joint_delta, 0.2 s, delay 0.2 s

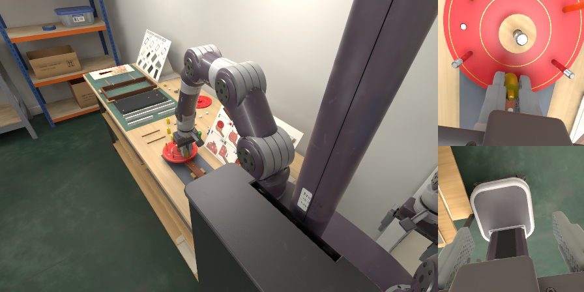R joints -17 16 33 117 0 14 17, 334 -104 154, 0 0 -100, 0 -100 0, 94. L joints 87 41 37 76 1 16 -1, 86 643 69, 1 16 -99, 100 -6 0, 16. Torso joints 779. Base. Camera -267 -78 755, 46 62 -64, 81 -59 0

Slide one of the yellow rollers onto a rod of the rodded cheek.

R500500500500499500501500 L499501501500498499502515 B500500500
